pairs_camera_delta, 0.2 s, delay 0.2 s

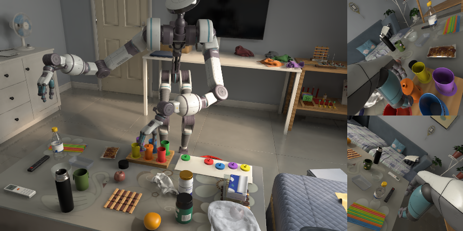R -796 -112 1685, -4 94 34, -19 33 -92, 27, tips 21 25 153, 22 90 154, 9 54 93. L -157 181 1650, -4 91 40, 73 -25 64, 63, tips 22 -16 153, 30 -99 154, 6 -99 155. Camera 967, 3 -91 -41

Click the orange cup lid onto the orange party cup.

R: position x=+0 y=+0 z=+0 thumb thumb_x=+0 thumb_y=+0 thumb_z=+0 index index_x=+0 index_y=+0 index_z=+0 middle middle_x=+0 middle_y=-1 middle_z=+0 | L: position x=+1 y=-11 z=-4 grip=+1 thumb thumb_x=+0 thumb_y=+0 thumb_z=+0 index index_x=+0 index_y=-1 index_z=+0 middle middle_x=+0 middle_y=+0 middle_z=+0
